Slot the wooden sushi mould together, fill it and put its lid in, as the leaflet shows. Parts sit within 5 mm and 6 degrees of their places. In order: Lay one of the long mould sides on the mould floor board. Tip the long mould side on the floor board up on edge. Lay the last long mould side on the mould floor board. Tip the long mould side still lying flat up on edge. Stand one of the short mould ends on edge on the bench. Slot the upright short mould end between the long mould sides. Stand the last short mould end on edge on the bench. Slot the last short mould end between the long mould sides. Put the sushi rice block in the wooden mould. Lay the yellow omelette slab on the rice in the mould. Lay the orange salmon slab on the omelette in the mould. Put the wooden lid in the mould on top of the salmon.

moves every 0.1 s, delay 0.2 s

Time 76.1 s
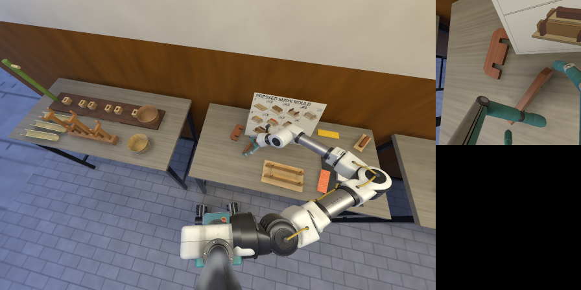C565 R548737371467589530566545439145t500553654i580546699m420546700e630644293

R496495502469501467500e419475575
R496496501470501468500e417484566
R497497500475501473500e426494552
R497498499480500479500
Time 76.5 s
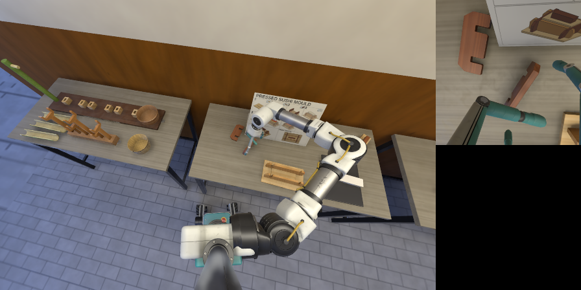C565 R550736370503600497572496431145t500553654i580546699m420546700e607635317

R498498499487500486500
hold
hold
hold
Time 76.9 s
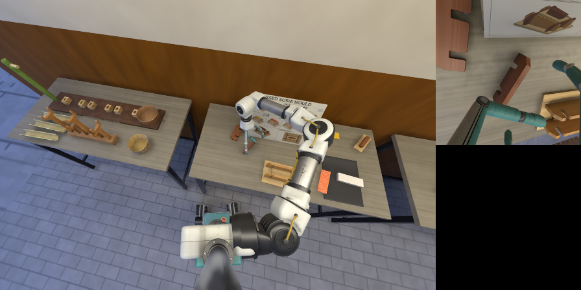C565 R551735368525594476568466435145t500553654i580546699m420546700e592635327

hold
hold
hold
hold
R500501498
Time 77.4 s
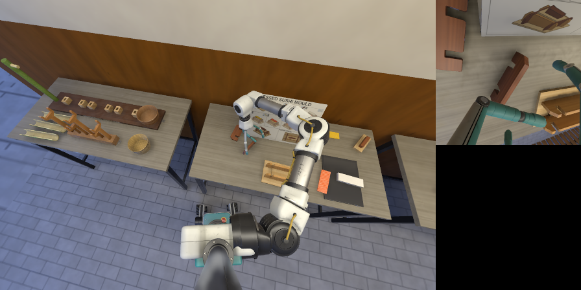C565 R551735368526593475567464435145t500553654i580546699m420546700e591635327

hold
hold
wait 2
Rt500486515i492495501m509495501
Ri489494502m511494502
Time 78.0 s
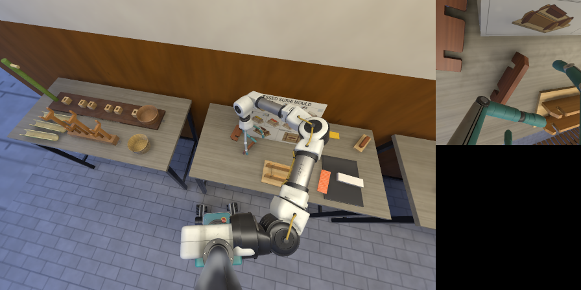C565 R551736368526593475567464435145t500553654i580546699m420546700e591635327

Rt500485515i489494502m511494502
Rt500484514i490494501m510495501
Rt500483513i492495500m508496500
Rt500482513i493496500m507496500
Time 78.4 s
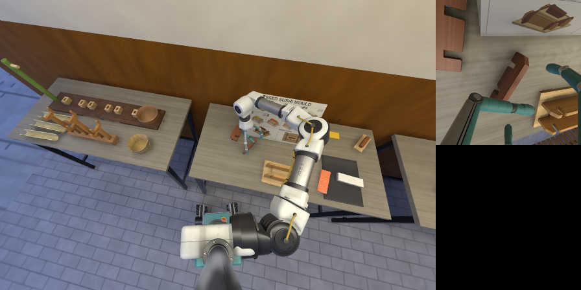C565 R551736368526593475567464435113t500534674i567539701m433539702e591635327

Rt500481511i493496499m507496499
Rt500481510i493496499m506496499
Rt500480510i494496499m506496499
Rt500485507i495497499m504497499
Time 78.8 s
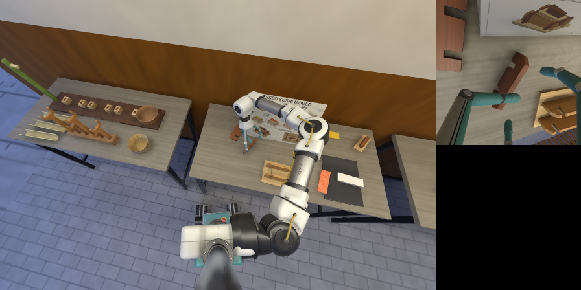C565 R551736368526593475567464435081t500509690i557533701m443533701e591635327

Rt500489506m503498499
hold
Rt500497502
hold
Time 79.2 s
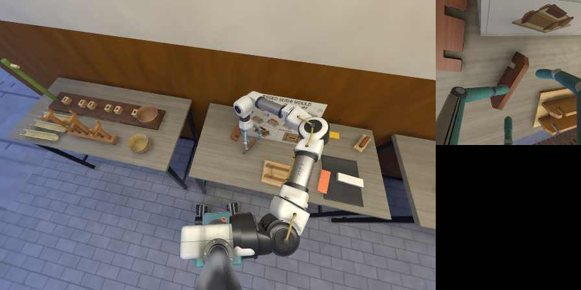C565 R551736368526593475567464435073t500492699i552530700m448530700e591635327

R500504498
R501513497e504516501
R501521497e504522502
R500525499
R499520501
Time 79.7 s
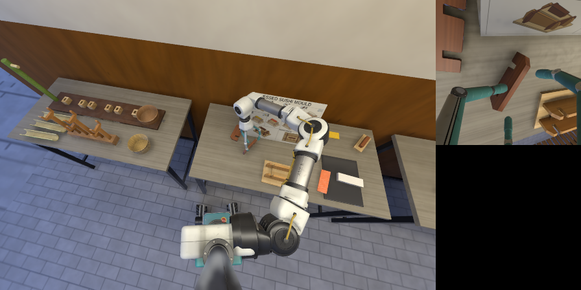C565 R552739368526593475567464435074t500491699i552530700m448530699e592638328

R498512501
hold
hold
hold
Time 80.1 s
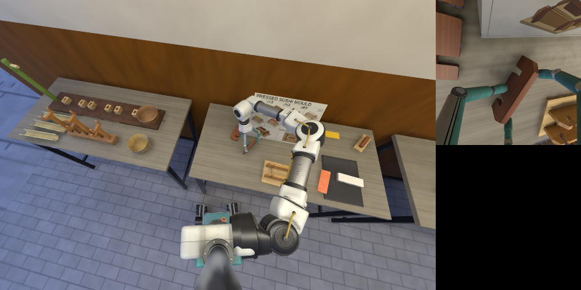C565 R552745368526593475567464435074t500491699i552530700m448530699e591642328

hold
Rt500518493
hold
Rt500518492
Rt500517491
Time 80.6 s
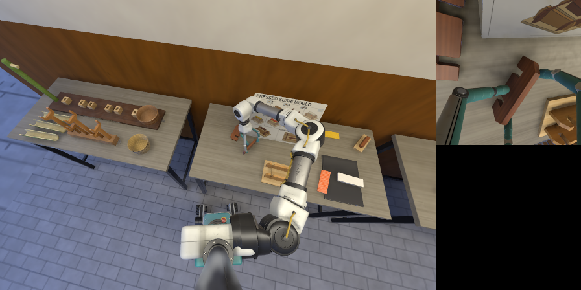C565 R552745368526593475567464435072t500506694i552530700m448530699e591642328

Rt500517490
Rt500517490i500498500
Rt500516490i500494500m501494501
Rt500516489i500490500m502490501
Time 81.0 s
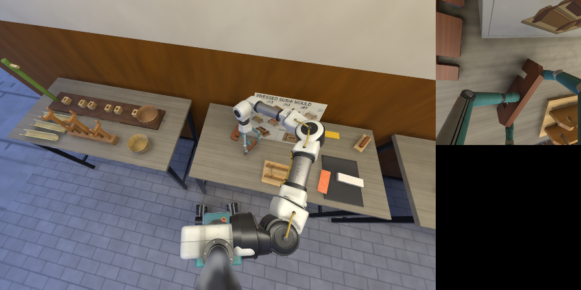C565 R552745368526593475567464435083t500517688i553534699m447535699e591642328

Rt500516489i499485500m503484501
Ri497483500m505482500
hold
hold
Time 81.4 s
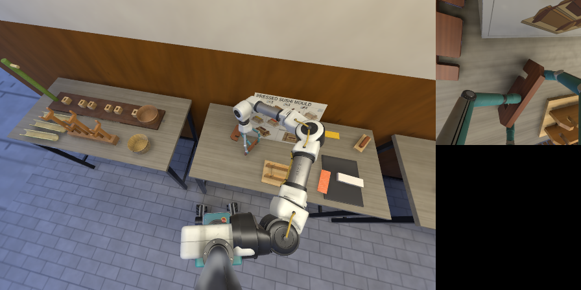C565 R552745368526593475567464435084t500518687i553534699m447535700e591642328

R499487499i499494500m501494500
R499474499i498491501m501491500
R499455499i498487500m501486499
R499443498i496482501m504482499
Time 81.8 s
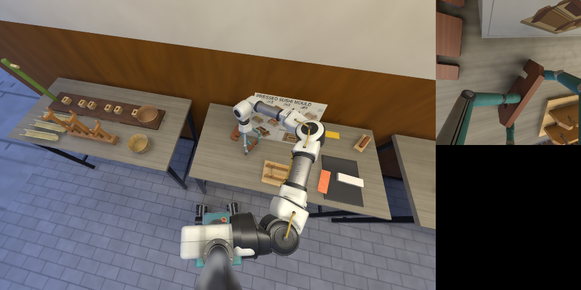C565 R551742368526593475567464435085t500518687i553536699m447536699e592641328

R499444499i493480500m506481499
R499454499i491479500m508480500
R499471498
hold
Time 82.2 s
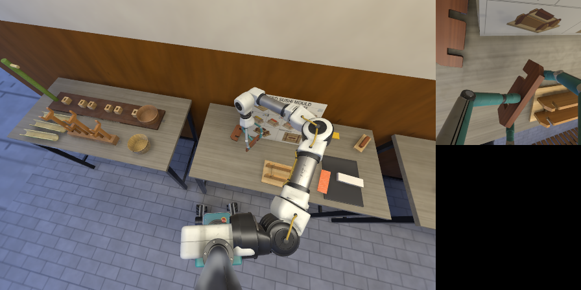C565 R551726368526593476567464435082t500517687i552534700m447534699e594633326

hold
R499497499
hold
hold
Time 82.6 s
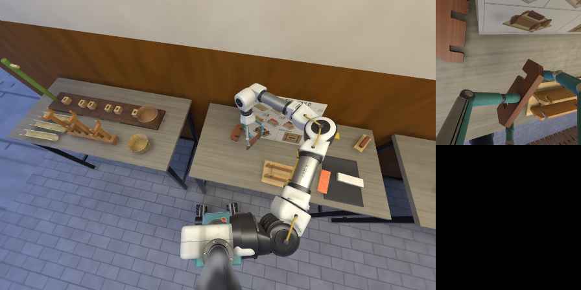C565 R552722368526593475567464435080t500517688i551533700m448533699e594632325

B498499495
B493495482
B486489464
B480484448
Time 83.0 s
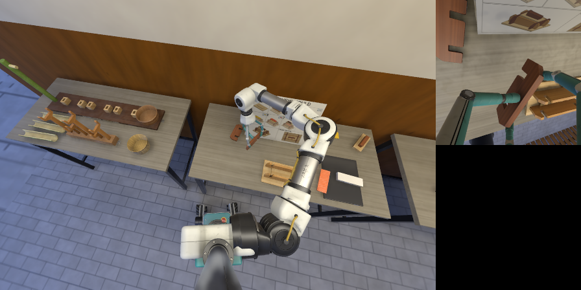C565 R552722368526593475567464436078t500517688i550532700m449532699e595632324

B477482440
B477483440
B480486448
B486490463
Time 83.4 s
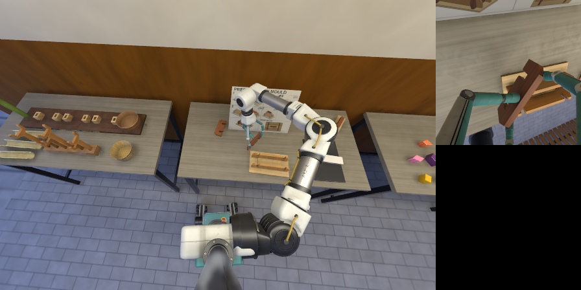C565 R552722368526593475567464435078t500516688i550532700m449532699e594632325

B493496483
hold
hold
hold
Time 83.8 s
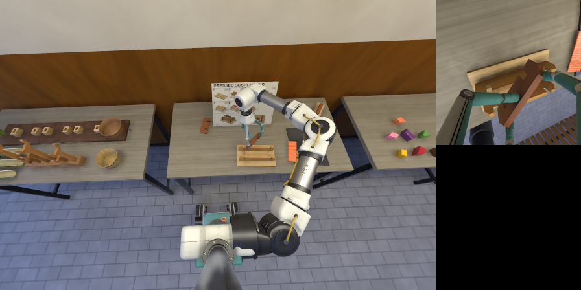C565 R549722368526593475567464435077t500515688i550532700m449533699e590632326

hold
hold
hold
hold
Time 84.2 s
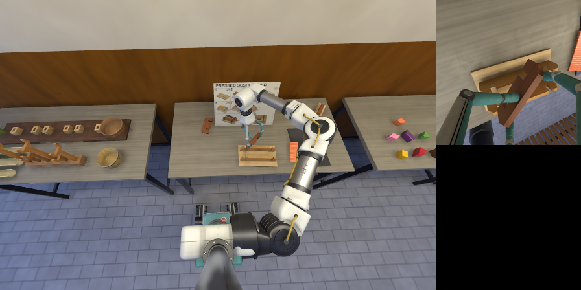C565 R552722368526593475567464435077t500515688i550532700m449533699e594632325

hold
hold
R499499497500507500500
R500499496501515500500
